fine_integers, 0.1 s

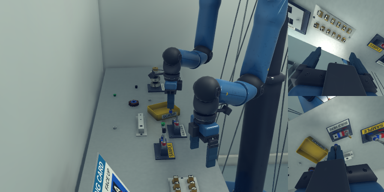R 379 10 118, 1 0 -100, 47 88 0, 7. L 451 420 149, 0 0 -100, 0 -100 0, 94. Base. Camera 886 1144 735, -29 -86 -42, -94 33 -2
37930,1036,11804,7666,30385,10,703,45056,42009,14871,-31416,0,9,9400,0,0,0

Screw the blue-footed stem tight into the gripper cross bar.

36431,2083,11477,3635,31128,24,0,45068,42004,14865,-31415,0,4,9400,-13,0,0
